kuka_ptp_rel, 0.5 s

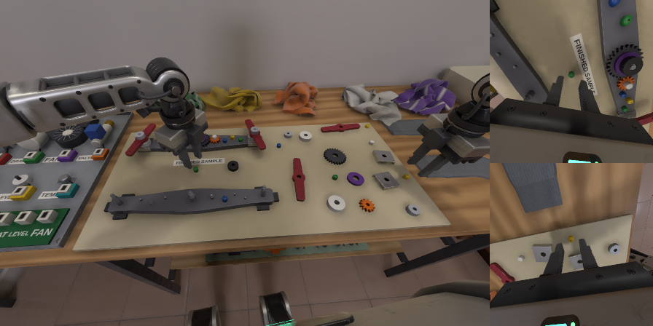R joints 106 93 -113 101 -92 83 -77, 340 -500 904, 0 0 -100, -100 8 0, 30. L joints 86 23 -92 90 -94 86 -63, 463 66 904, 0 0 -100, 77 -64 0, 30. Torso joints 400. Base. Head -10 49. Camera 116 -13 1269, 64 -11 -76, -17 -99 0

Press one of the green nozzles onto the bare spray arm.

R: PTP_REL {A1 -0.04, A2 -0.01, A3 -0.02, A4 0.13, A5 -0.02, A6 -0.05, A7 0.14}
L: PTP_REL {A1 -1.16, A2 -0.14, A3 -0.65, A4 -0.38, A5 -1.04, A6 -1.13, A7 -0.12}
